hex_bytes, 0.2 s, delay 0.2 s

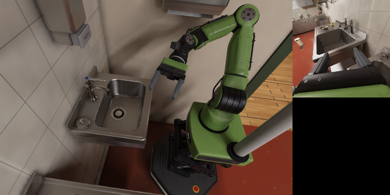R 85 408 365, -42 30 -86, -90 -1 43, 76. Camera 1538, 5 78 63, 100 -6 0

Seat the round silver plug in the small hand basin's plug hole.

7989DE98A6CB6EB8E14F2
